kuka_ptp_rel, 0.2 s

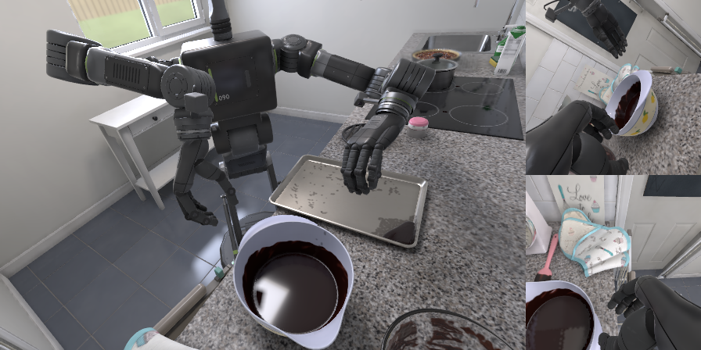R joints 119 22 -117 85 -89 73 -38, 586 -99 208, 28 46 -84, 34 -87 -37, 36, tips 15 21 124, 21 72 126, 4 72 125, -13 73 121, -28 75 109. L joints 67 44 -47 86 91 -62 -48, 590 185 187, 41 -14 -90, -27 93 -26, 36, tips 15 -21 125, 21 -72 126, 4 -72 126, -13 -73 121, -27 -75 109. Torso joints 343. Camera 951 -54 543, -79 9 -61, 21 97 -13

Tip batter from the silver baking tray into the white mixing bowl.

R: PTP_REL {A1 -2.98, A2 -2.72, A3 -0.92, A4 -6.84, A5 -1.46, A6 -0.66, A7 1.18}
R: GRIP(36.1)
L: PTP_REL {A1 1.45, A2 -5.30, A3 -0.99, A4 -5.77, A5 -0.92, A6 0.40, A7 -5.87}
L: GRIP(36.6)
